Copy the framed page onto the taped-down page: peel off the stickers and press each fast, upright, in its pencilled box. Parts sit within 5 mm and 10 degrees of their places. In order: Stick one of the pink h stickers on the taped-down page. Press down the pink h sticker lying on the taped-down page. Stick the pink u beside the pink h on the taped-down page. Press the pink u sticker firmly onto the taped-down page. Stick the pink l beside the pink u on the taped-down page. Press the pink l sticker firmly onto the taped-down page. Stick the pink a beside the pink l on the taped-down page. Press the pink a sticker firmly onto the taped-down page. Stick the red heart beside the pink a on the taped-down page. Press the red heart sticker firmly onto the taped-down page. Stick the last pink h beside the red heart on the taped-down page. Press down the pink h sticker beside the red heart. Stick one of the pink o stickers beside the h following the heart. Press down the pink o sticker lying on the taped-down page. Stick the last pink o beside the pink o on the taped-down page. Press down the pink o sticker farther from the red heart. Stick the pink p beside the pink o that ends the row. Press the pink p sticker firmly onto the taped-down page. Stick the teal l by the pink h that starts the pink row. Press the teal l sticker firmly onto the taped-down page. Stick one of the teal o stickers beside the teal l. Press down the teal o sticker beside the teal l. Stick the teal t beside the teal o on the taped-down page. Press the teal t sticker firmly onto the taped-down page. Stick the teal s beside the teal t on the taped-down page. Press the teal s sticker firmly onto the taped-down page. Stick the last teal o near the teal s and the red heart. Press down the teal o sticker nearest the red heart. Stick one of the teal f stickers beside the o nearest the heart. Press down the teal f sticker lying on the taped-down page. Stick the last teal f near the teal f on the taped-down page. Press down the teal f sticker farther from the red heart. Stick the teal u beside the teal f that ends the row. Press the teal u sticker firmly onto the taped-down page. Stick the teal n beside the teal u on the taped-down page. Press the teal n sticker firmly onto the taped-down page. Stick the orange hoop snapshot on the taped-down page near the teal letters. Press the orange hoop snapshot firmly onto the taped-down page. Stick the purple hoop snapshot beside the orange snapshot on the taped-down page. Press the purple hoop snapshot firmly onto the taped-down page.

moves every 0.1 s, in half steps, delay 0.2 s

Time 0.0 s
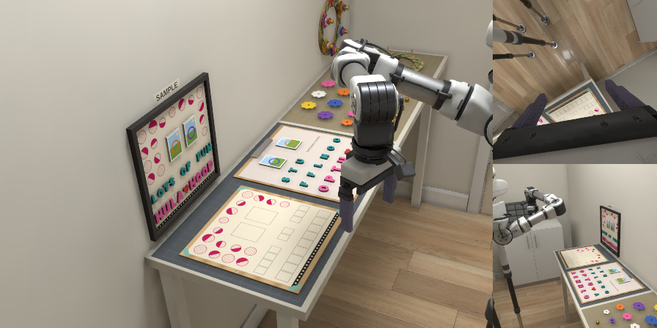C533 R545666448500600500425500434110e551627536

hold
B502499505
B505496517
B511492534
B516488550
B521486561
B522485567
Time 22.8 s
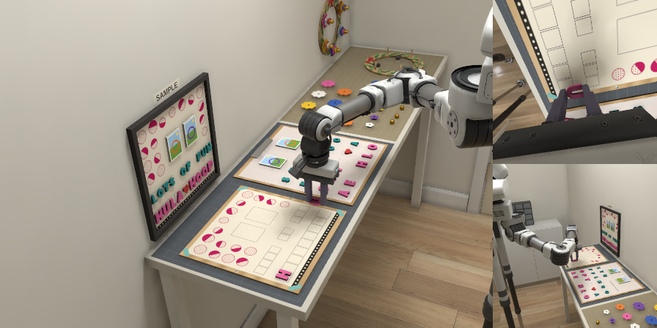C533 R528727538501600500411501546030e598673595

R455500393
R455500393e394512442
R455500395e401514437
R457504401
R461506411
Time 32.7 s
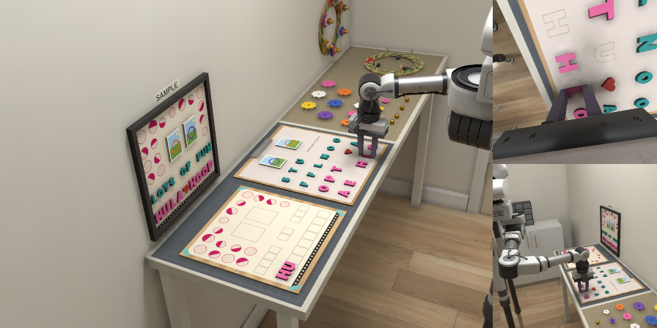C533 R575736607500600500412501547030e662668583

R500478498500500500504
R493470487
R486468475e493492506
R473470453e488496509
R460478433e478502513
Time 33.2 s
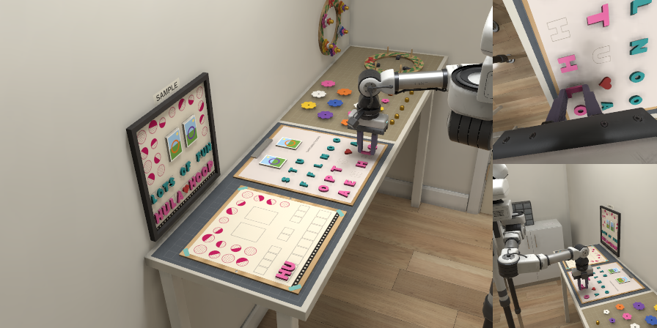C533 R574731606500600500412500547030e662666584

R450488419
R446498410
R445502406
R445500404
R445500404e435516527
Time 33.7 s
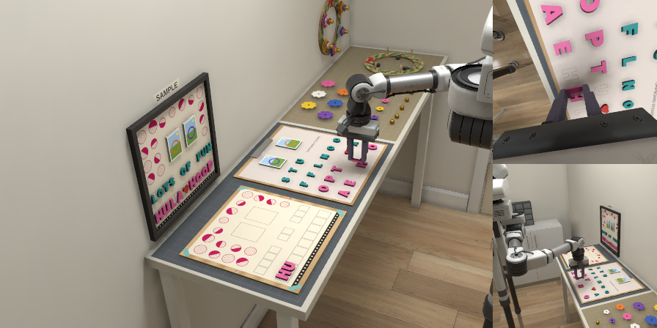C533 R563727587501600500412501547030e654666588

R445500404e424520526
R445500406e415518524
R445500406e402512521
R445500404e395514516
R443500404e389518509
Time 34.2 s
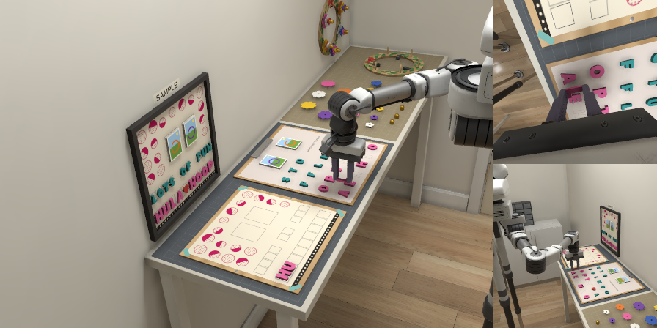C533 R549727562501600500412501547030e635669595

R443500404e388518503
R445500406500500502500e384514494
R445500406e384518486
R445500404
R445502404
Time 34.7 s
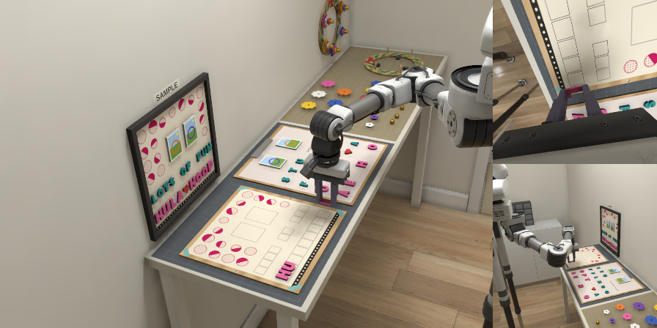C533 R535727537501600500412500547030e606673597

R445500406
R445500406
R445500406
R448504409e404512440
R454506418
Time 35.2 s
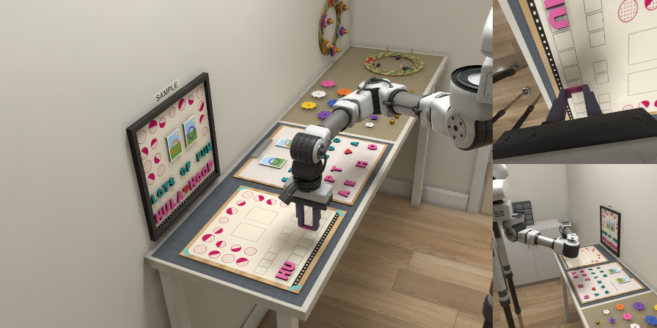C533 R521727513501600500412500547030e575675588

R465508438
R476506460
R487504480
hold
hold
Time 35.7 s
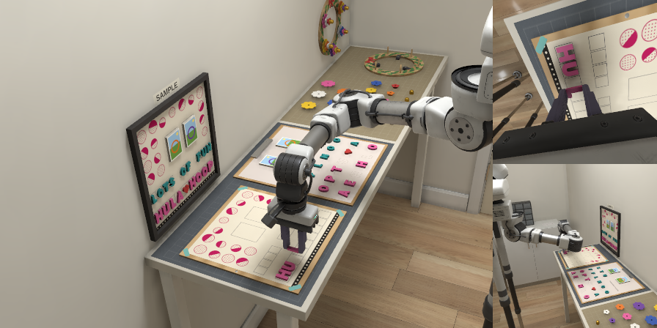C533 R511729496501600500412500547030e556677575

hold
R502514500
R503528497500498500500
R501532498
R502524500
R500516500
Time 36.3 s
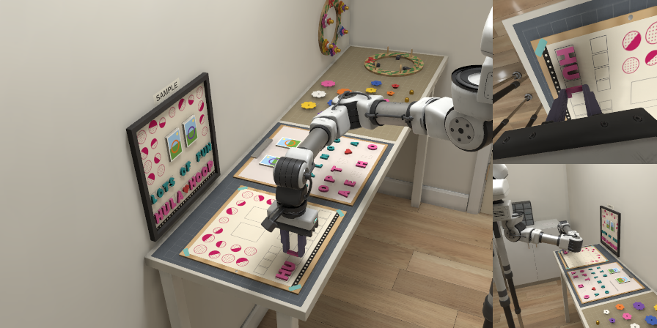C533 R512732496500600500412500547030e556678574

R500510500
R500506500
R500504500
hold
R500504500500500502510
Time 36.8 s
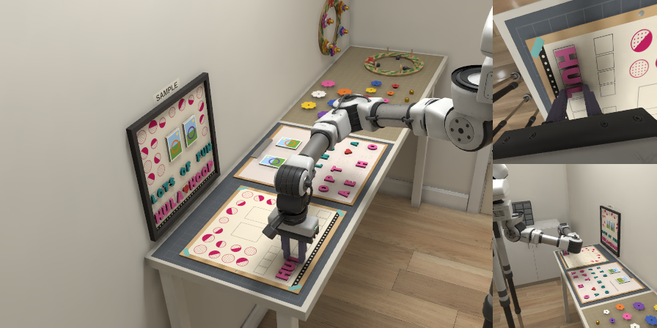C533 R512736495500600500411500546030e557680574

R500504500500500502509
R500504500500500500500
hold
hold
hold
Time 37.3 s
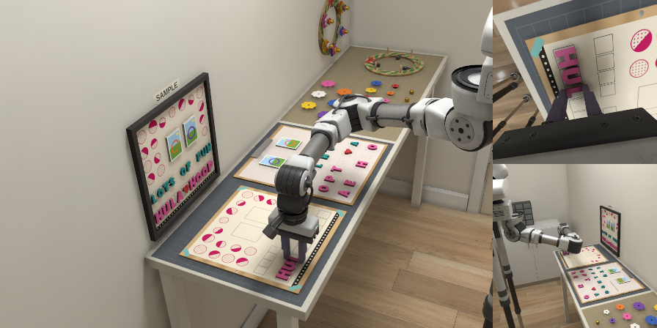C533 R512736495500600500411500546030e557680574

hold
R500490502
R500484502
R500488500
hold
R500502500
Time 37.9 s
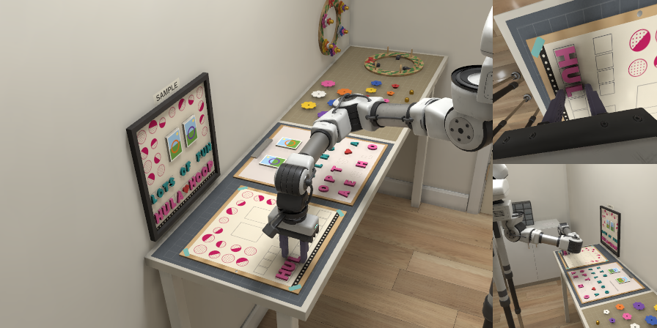C533 R512735496500600500411500546039e557679574

R498502500500500500474
hold
hold
hold
hold
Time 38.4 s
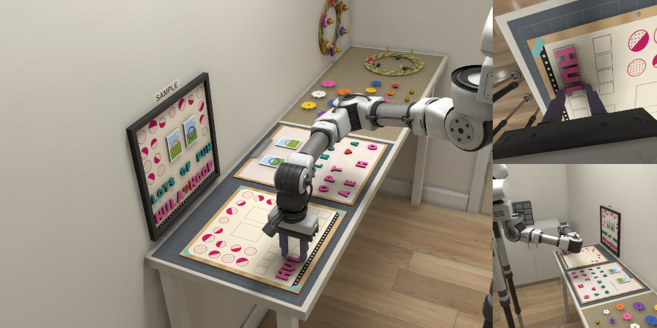C533 R512734496500600500411500546039e556679574

hold
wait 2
R500502500
R500504500
R500504500
R500504500
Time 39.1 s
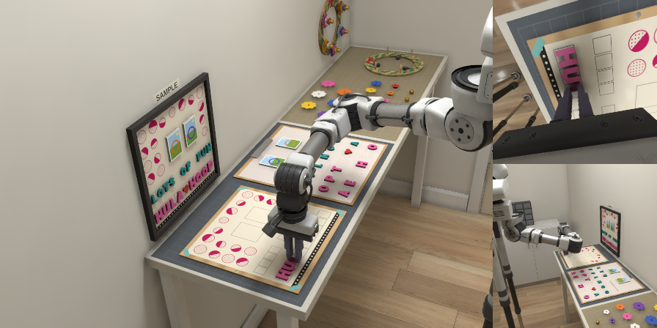C533 R512735495500600500411500546013e556679574

hold
R500506500
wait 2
R500496500
R502486501500500500532
R509474512e511494512
R517466527e523494521
R530470549
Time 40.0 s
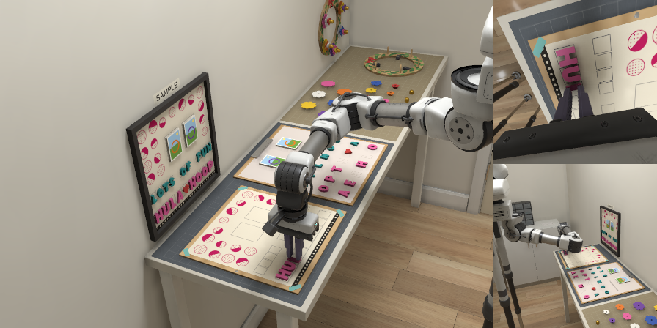C533 R512733496500600500411500546013e556678574

R541478569
R550488585
R557496594
R559500597e617494555
R560500599e623496545
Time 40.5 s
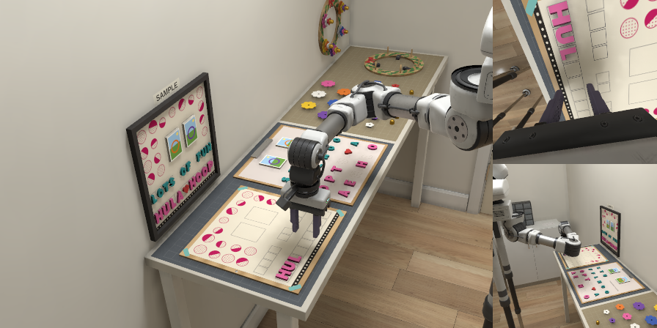C533 R521727512500600500411500546045e570676585

R560500599e625494535
R560500599
R559500597
R558500598
R554504592e615488498
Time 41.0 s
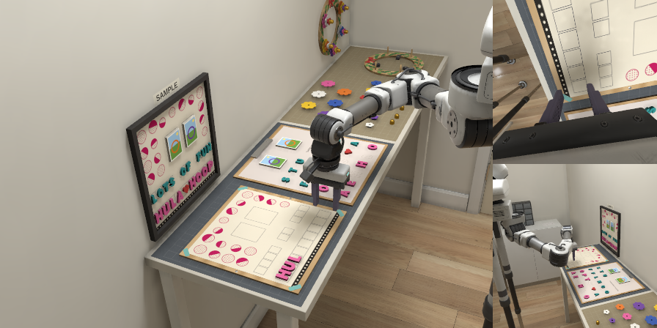C533 R537727537500600500411500546045e602674596

R550506583e601492491
R540508565e575494489
R527506545
R513504522
hold
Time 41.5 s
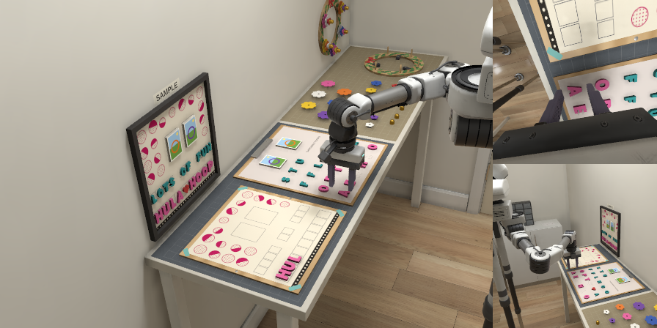C533 R549728558500600500411500546045e631671596

hold
hold
R500514500
R500530500
R500532500
R500526500
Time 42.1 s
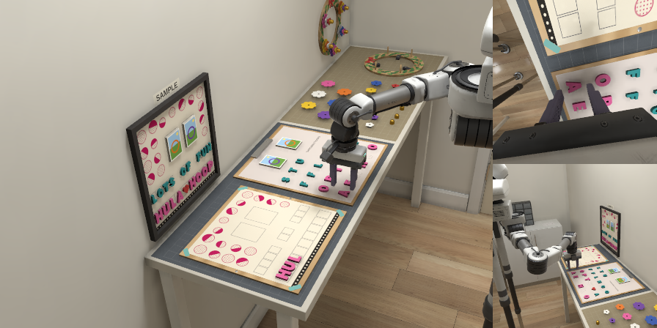C533 R550731560500600500411500546045e634670595

R502516500
R500510500
hold
hold
R500500500500500500480
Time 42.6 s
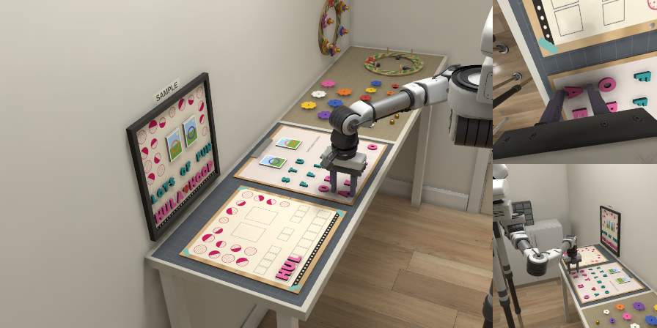C533 R550736560500600500411500546045e634673594

hold
hold
hold
hold
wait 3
R500498498500500500493
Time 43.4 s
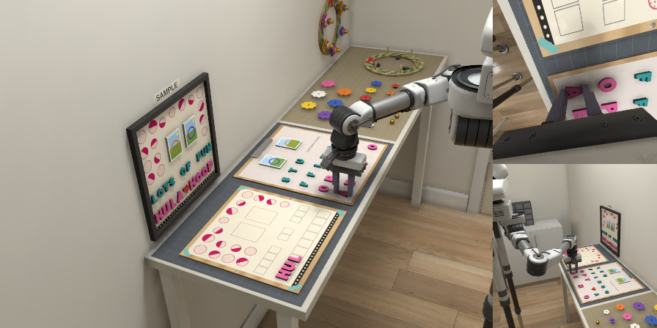C533 R550736560500600500411500546030e634673594

R500490498500500500504
R500480498
R494470491
R487466478
R474470457e445500509
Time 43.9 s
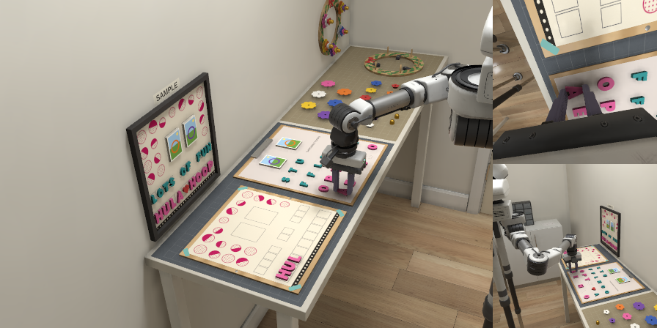C533 R550733559500600500411500546030e633672595

R461480439e424510509
R451490423
R448496416
R447500414
R447500414
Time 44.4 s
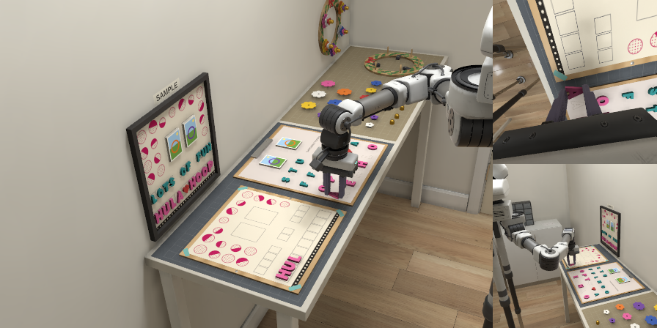C533 R541727545500600500411500546030e618672597

R445500412e383518476
R445500412
R447502414
R447500414
R450504417
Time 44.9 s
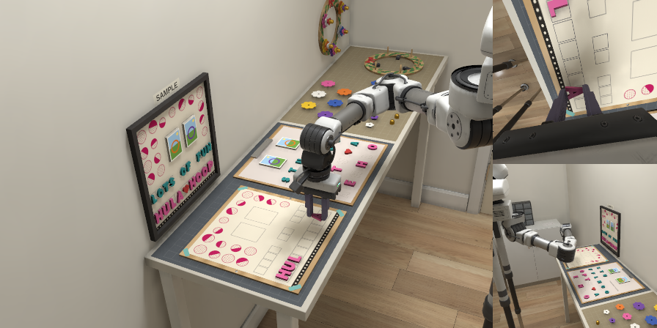C533 R527727523501600500411500546030e588675593

R454506426e417510452
R465508445e442512462
R477506462e463508474
R488504482
hold
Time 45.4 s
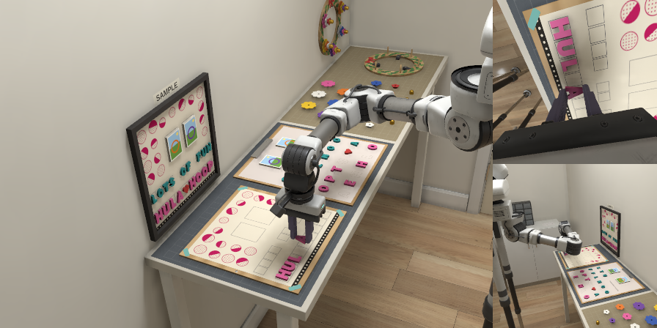C533 R516729504501600500411500546030e565677581

hold
R500500500
R500502500
R502514500
R502528500
R502530500
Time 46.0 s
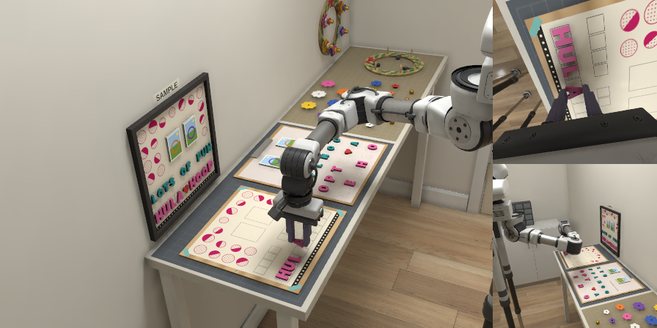C533 R515729503500600500411500546030e563677580

R502524500
R500516500
R500510500
R500506500
R500504500
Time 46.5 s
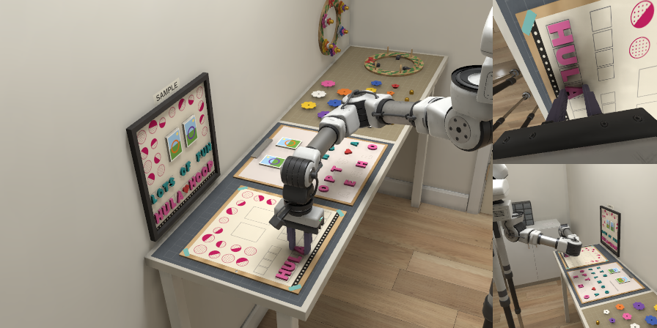C533 R515735503500600500411500546030e564680579

R500504500
R500504500500500500510
R500506500500500500509
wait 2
R500502500
hold
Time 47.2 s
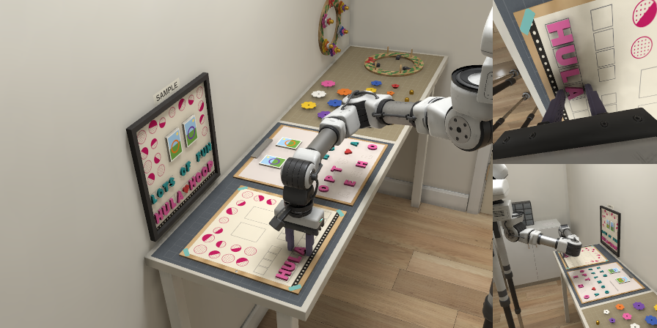C533 R516736503500600500411500546040e564680579

R500500500
R500490500
R500484500
hold
R500498500
hold
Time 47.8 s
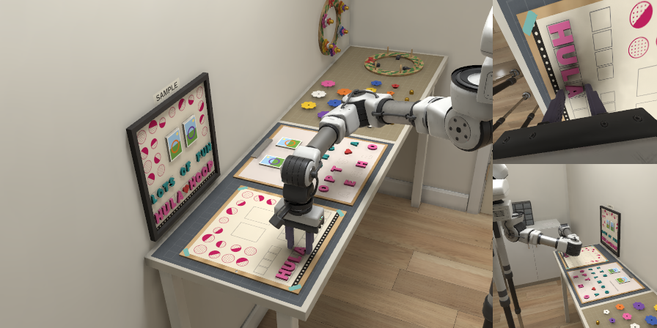C533 R516734503500600500411500546039e563679580

R500502500500500500474
hold
R500500500
hold
hold
hold
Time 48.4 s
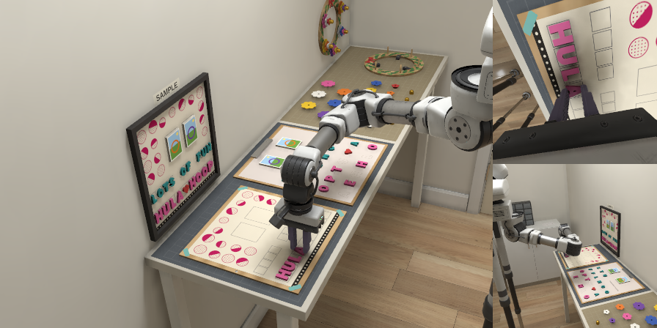C533 R516734503500600500411500546017e563679580

hold
R500502500
R500504500
R500504500
R500504500
hold
R500506500
hold
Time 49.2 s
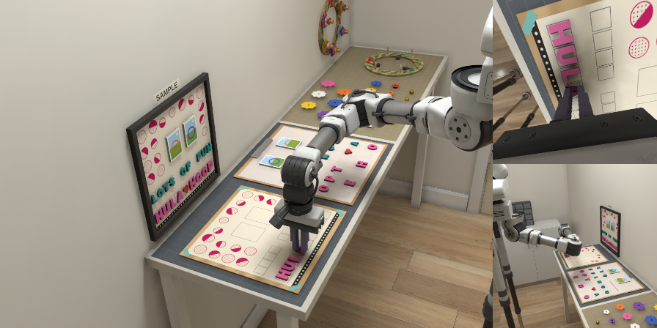C533 R516735503500600500411500546013e563679580

hold
R500496500
R500486502502500500525
R505474513
R513468528
R522470550e549492534
R529476573
R538488592
